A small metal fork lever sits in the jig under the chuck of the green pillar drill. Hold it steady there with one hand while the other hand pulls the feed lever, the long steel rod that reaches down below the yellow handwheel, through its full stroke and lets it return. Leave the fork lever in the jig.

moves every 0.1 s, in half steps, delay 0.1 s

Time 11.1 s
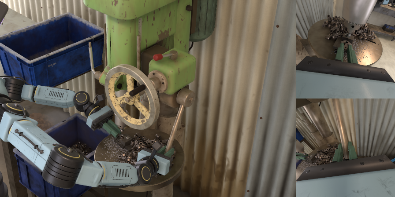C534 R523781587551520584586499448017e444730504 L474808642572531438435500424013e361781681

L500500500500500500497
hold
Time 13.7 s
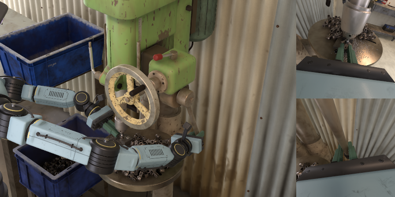C534 R554789622550519584586481453017e468749539 L475809642572531438435500424012e361781681

hold
hold
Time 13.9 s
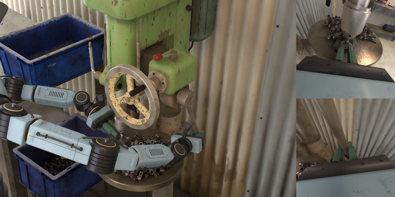C534 R554789622550520584586481453017e468749539 L475809642572531438435500424012e361781681

R498496512500500500500
R490500502
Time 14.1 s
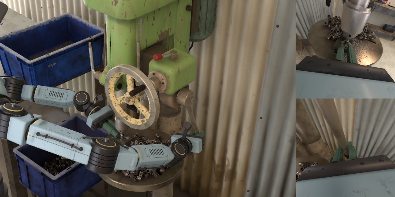C534 R554789622550520584586481453017e468749540 L475809642572531438435500424012e361781681

R474506484504500504500
R456512464506502504500
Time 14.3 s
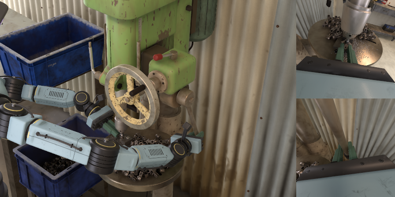C534 R553789621550521584586482453017e468748538 L475808642572531438435500424012e361781681

R442510446508502506500
R436504438508500506500
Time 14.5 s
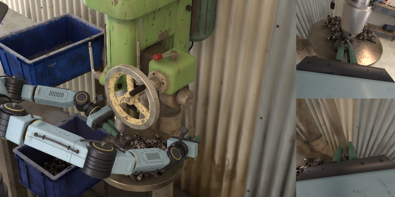C534 R549791616551521584586486451017e465748532 L475808642572531438435500424012e361781681

R434494436506500506500
R436486434506500506500
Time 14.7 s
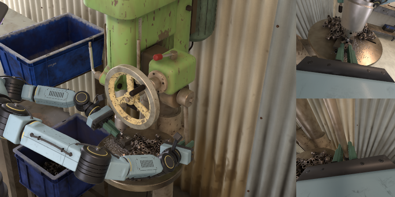C534 R542791609550520584586490450016e461745524 L475808642572531438435500424012e362781681

R442480442504500504500e454462442 Le500500502
R450478450502500502500
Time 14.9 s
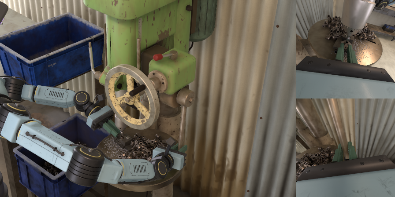C534 R535789601550520584586494450016e456740516 L475808642572531438435500424012e361781681

R460478462504500500500
R470482470502500500500
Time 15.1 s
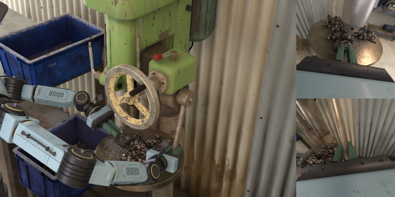C534 R529787595550520584586497449017e451736510 L475808642572531438435500424012e361781681

R478488480
R486494488500500498519
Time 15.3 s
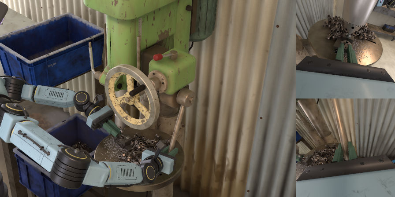C534 R526784591550520584586499449017e448733507 L475808642572531438435500424012e361781681

hold
hold
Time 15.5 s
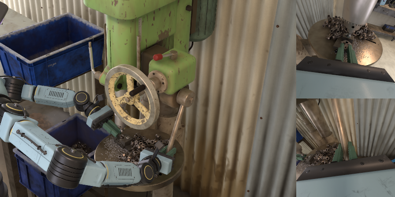C534 R525783590550520584586499449019e446732506 L475808642572531438435500424012e361781681

R500498500
hold
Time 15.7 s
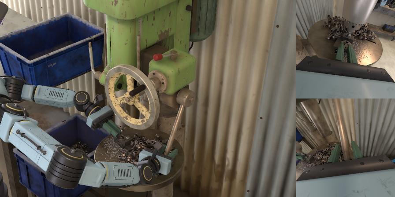C534 R524783590550520584586499449036e446732506 L475808642572531438435500424012e361781681

hold
hold
R500500500500500500514 L502500500500500500514
